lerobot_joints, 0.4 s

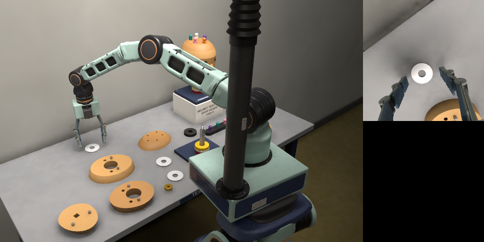R joints -21 67 19 54 -20 61 48, 602 326 41, -1 0 -100, -16 -99 0, 82. Torso joints 342. Base. Camera -663 608 851, 76 -42 -50, -49 -87 -1
{"j1.pos": -21.1, "j2.pos": 67.5, "j3.pos": 19.1, "j4.pos": 54.5, "j5.pos": -19.8, "j6.pos": 61.4, "j7.pos": 47.9, "grip.pos": 59, "t1.pos": 341.6, "forward.pos": 0.0, "left.pos": 0.0, "turn_left.pos": 0.0}

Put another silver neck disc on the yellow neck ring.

{"j1.pos": -21.4, "j2.pos": 67.9, "j3.pos": 19.0, "j4.pos": 53.9, "j5.pos": -19.7, "j6.pos": 60.9, "j7.pos": 48.3, "grip.pos": 59, "t1.pos": 341.6, "forward.pos": 0.1, "left.pos": 0.0, "turn_left.pos": 0.0}
